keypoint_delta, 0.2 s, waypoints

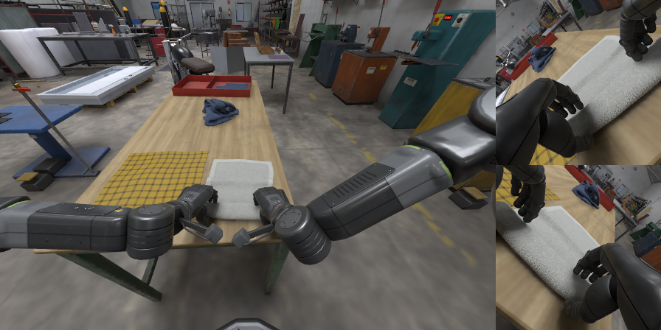R 40 433 273, -7 97 25, -23 -26 94, 42, tips 15 18 124, 21 75 126, 4 75 125, -13 76 121, -27 77 109. L -114 431 281, 6 96 26, -22 27 -94, 42, tips 15 -18 125, 21 -75 126, 4 -75 125, -13 -76 122, -28 -78 109. Base. Camera 1268, 0 67 74, 100 0 0

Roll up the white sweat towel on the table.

R500512500499500504501502496t500500500i500500500m500500500r500499500l500500500 L501513500t500500500i500500500m500500500l500500500 B500501500
